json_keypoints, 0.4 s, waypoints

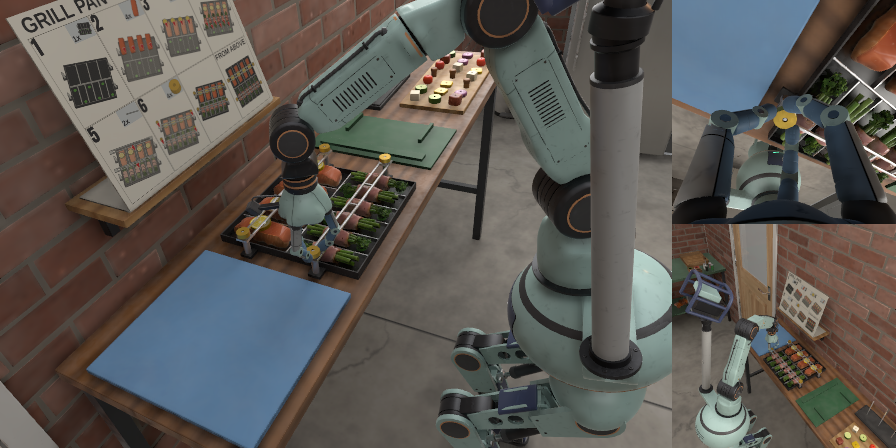R 408 181 67, 0 0 -100, -6 -100 0, 23, tips 0 -18 145, 19 -4 145, -10 18 146. Base. Camera 47 810 692, 34 -71 -62, -93 -36 -10
{"arm": {"points": [407.9, 181.6, 187.2, 409.2, 202.6, 67.2, 406.7, 159.7, 67.3], "thumb": [0.0, -18.2, 145.5], "index": [19.0, -3.7, 144.9], "middle": [-9.8, 18.4, 145.6]}, "base": [0.0, 0.0, 0.000]}

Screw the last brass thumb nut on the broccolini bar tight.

{"arm": {"points": [408.5, 180.6, 187.4, 410.1, 208.6, 67.3, 407.0, 151.3, 67.6], "thumb": [0.0, -27.2, 146.3], "index": [23.7, 10.8, 146.6], "middle": [-21.3, 15.1, 146.3]}, "base": [0.1, 0.1, 0.000]}
